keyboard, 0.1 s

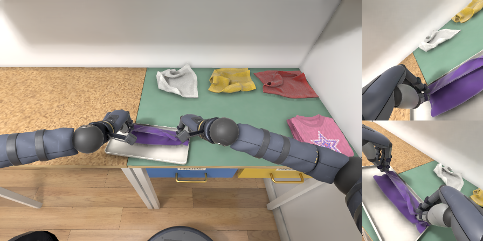R 0 537 347, -32 95 1, -33 -12 93, 0, tips 14 44 125, 22 54 127, 4 53 127, -13 47 122, -27 49 109. L -196 543 386, 7 97 25, -13 26 -96, 0, tips 16 -41 125, 23 -52 126, 3 -47 126, -12 -47 121, -28 -49 109. Base. Head 5 52. Camera 1400, 0 79 62, 100 0 0

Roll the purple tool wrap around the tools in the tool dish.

R> a1 f2 s3 L> a1 f2 s2
